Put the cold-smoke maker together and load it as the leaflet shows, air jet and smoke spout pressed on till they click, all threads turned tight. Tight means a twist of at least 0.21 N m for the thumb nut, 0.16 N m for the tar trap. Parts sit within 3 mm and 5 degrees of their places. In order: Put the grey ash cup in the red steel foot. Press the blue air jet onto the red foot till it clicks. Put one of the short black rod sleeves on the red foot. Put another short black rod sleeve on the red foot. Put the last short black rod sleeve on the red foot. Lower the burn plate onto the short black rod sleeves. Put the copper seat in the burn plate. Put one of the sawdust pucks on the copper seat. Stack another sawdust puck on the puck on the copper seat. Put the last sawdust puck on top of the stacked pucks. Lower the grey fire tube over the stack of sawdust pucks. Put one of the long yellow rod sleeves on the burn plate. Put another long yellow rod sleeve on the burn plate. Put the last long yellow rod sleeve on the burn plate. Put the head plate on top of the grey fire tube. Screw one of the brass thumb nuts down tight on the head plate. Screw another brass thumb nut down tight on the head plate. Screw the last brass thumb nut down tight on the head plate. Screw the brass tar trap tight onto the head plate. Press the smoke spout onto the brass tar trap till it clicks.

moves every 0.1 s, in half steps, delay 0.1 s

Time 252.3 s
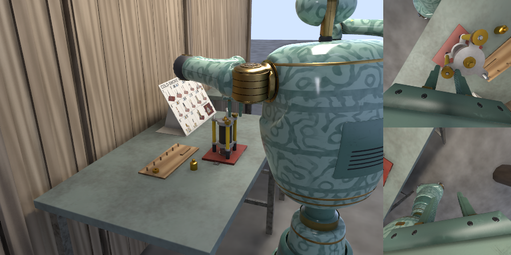C521 R650581606500600499590500544048e710532567 L545617594500600500401500489035e494552543

L499498498500402500500
L499498498500440500500
L499500498500480500500
hold
L500500500500500500465
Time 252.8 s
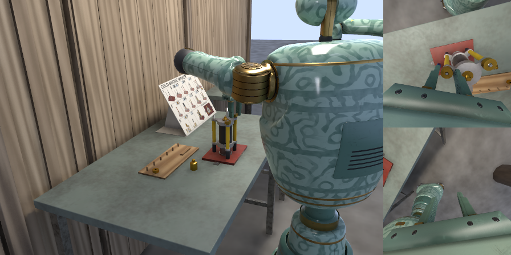C521 R650581606500600499590500544048e710532567 L545617594500600500423500436035e495547543

hold
hold
hold
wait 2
L501498497500546500500
L501498497500592500500
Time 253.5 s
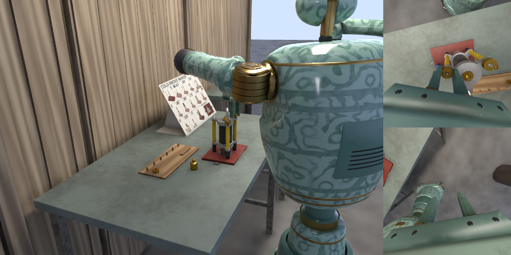C521 R650581606500600499590500544048e710532567 L545617594500600500415500447026e495548543

L501498497500606500500
L501498497500606500500
L502498499500606500500e497536497
L502498499500608500500
L502498499500608500500
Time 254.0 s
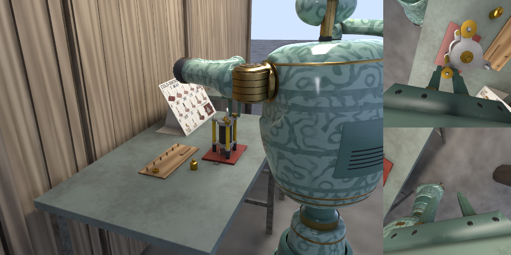C521 R650581606500600499590500544048e710532567 L544617594500600501411500545026e493556543

L502498499499606498500
L502498499499606498500
L502498499500606500500
L502498499500606500500
L504498498500608500500
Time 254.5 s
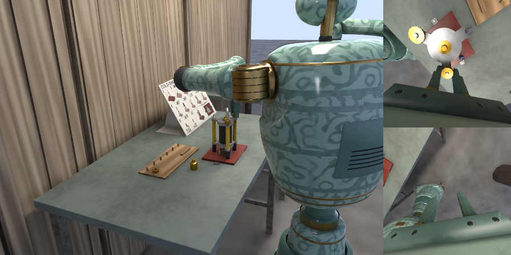C521 R650581606500600499590500544048e710532567 L544617594500600500481500598026e494562542

L501498497500608500500
L501498497500606500500
L502498499500606500500
L502498499500606500500e508532499
L502498499500606500500
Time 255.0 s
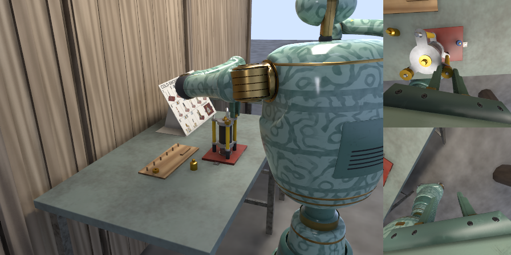C521 R650581606500600499590500544048e710532567 L545617594500600501581500558025e495571541

L502498499500606500500
L502498499500608500500
L502498499500608500500
L502498499498606501500e514530498
L502498499498604501500
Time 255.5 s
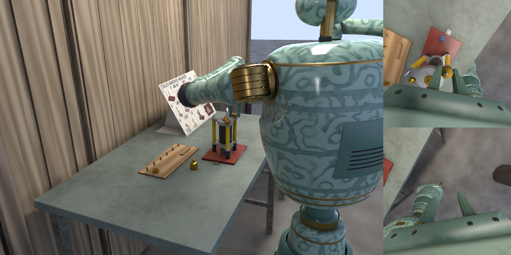C521 R650581606500600499590500544048e710532567 L544617594500600501596500470025e497577541

L502498499500606500500
L504498498500608500500
L504498498500608500500e521530497
L504498498500598500500
L504498498500560500500
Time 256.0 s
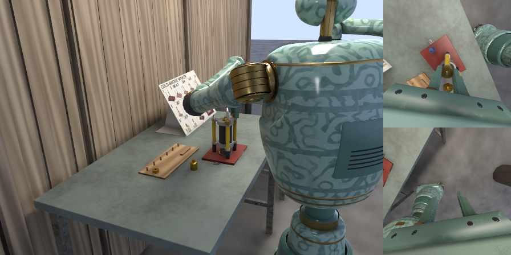C521 R650581606500600499590500544048e710532567 L544617594499600501518501402025e502586540

L504498498499522498500
hold
hold
L504498498500498500510
hold
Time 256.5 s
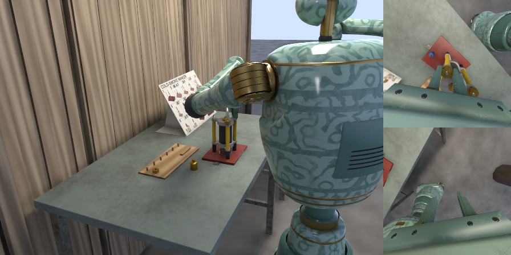C521 R650581606500600499590500544048e710532567 L544617594500600501508501400035e503587540

hold
hold
L500498500499492498500
L500498500500456500500
L499500498500416500500
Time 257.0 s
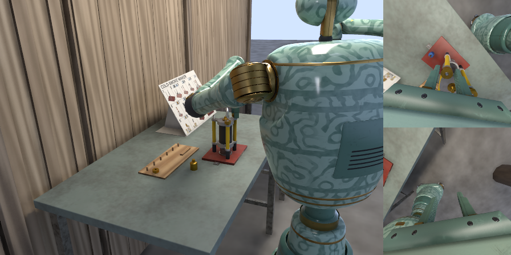C521 R650581606500600499590500544048e710532567 L545617594500600501516501401035e503587540

L499500498500398500500e484476503
L499500498500394500500
L499498498500392500500
L499498498502394499500
L500498500502394499500e490478502
